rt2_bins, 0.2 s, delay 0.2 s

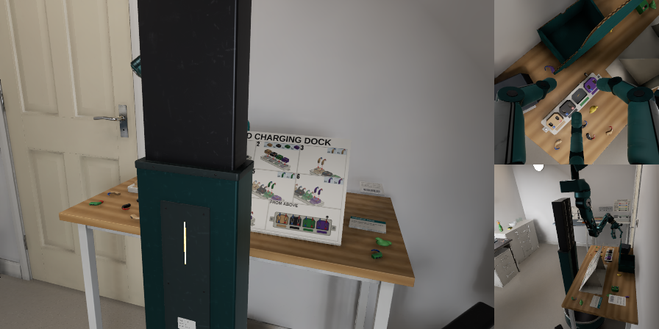R 339 286 246, 18 -41 -89, -94 -35 -3, 68, tips 0 -42 153, 36 21 152, -36 21 153. Base. Camera -760 -312 446, 92 28 -27, 30 -95 3

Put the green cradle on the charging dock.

0 141 94 155 115 105 100 137 128 128 128 128 128 128 128 128 128 128 128 128
